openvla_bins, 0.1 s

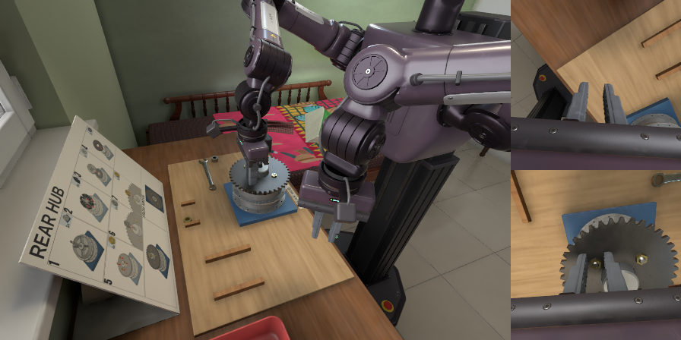R -11 17 665, -2 79 61, -30 -59 75, 21. L 128 117 481, -2 79 61, -96 -20 22, 19. Base. Camera 552, 2 -79 -61

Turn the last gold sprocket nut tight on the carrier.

129 128 128 129 94 102 63 128 128 128 128 128 128 44 128 128 128
